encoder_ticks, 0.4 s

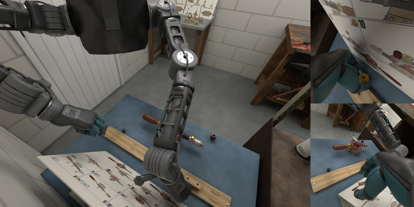R joints 122 46 -134 109 -45 35 132, 486 -125 193, 0 0 -100, 18 98 0, 42, tips 15 18 124, 24 76 125, 6 76 125, -10 40 66. L joints 74 4 -89 35 56 -79 59, 675 131 21, -38 10 -92, -84 -44 30, 13, tips 15 -29 124, 15 -68 125, 6 -45 63, -10 -43 56. Torso joints 420. Base. Camera 785 28 614, -66 16 -73, 23 97 1
3441,2566,525,3290,1539,2451,3552,42,15,18,124,24,76,125,6,76,125,-10,40,66,2886,2088,1033,2451,2689,1152,2716,13,15,-29,124,15,-68,125,6,-45,63,-10,-43,56,420,0,0,2048

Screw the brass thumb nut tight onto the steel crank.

3441,2566,525,3290,1540,2451,3553,42,15,18,124,23,75,125,6,76,125,-10,41,65,2919,2159,1020,2573,2716,1127,2778,0,16,-37,122,17,-60,123,6,-45,63,-10,-43,56,420,0,0,2048
